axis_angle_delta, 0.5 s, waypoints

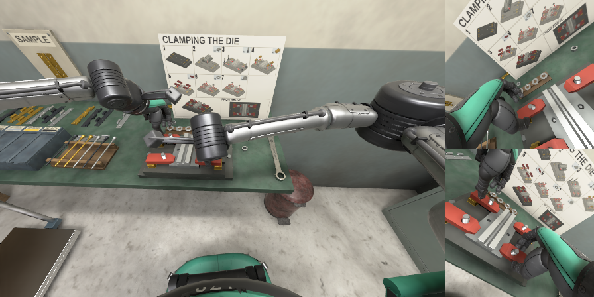R 413 3 65, 0 1 -100, 99 -10 0, 24, tips 16 27 124, 24 67 125, 7 67 125, -10 43 55, -22 42 51. L 516 144 101, 0 2 -100, -100 9 1, 43, tips 15 -17 125, 24 -77 126, 6 -73 124, -10 -40 66, -21 -39 59. Base. Camera 143 -8 428, 64 -7 -76, -9 -100 1

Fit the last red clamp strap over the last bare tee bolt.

right position: 0.0 0.0 0.0; rotation: -0.10 0.99 -0.02 0.1; gripper: 0.9; thumb: 0.3 2.7 -0.9; index: -0.2 -1.4 -0.4; middle: -0.1 -1.2 -0.5; ring: 0.0 -0.1 0.0; little: 0.0 0.0 0.0
left position: 0.0 0.0 0.0; gripper: 7.1; thumb: 0.0 2.9 -0.1; index: -0.8 -2.8 -0.2; middle: 0.1 2.9 -4.8; ring: 0.0 0.0 0.0; little: 0.0 0.0 0.0
base: 0.0 0.0 0.0
